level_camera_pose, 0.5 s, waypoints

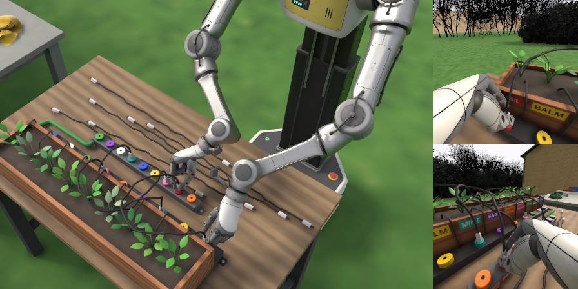R -99 1277 889, -16 82 -55, -99 -10 13, 0, tips 17 39 133, 18 63 135, 7 49 67, -12 47 60. L -11 1247 689, -53 85 -2, -4 0 100, 8, tips 16 -33 134, 17 -68 135, 7 -47 80, -11 -43 71. Base. Camera 1340, 1 77 64, 100 -2 0
R475819472484582445401490513000t500500500i500500500m500500500r500500500 L497812422447585498496500600008t500500500i500500500m500500500r500500500 B500500500

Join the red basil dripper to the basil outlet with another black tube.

R475821472484582445401490513000t504532486i505471485 L498812422447585498496500600000t502491500i501510500m500500501
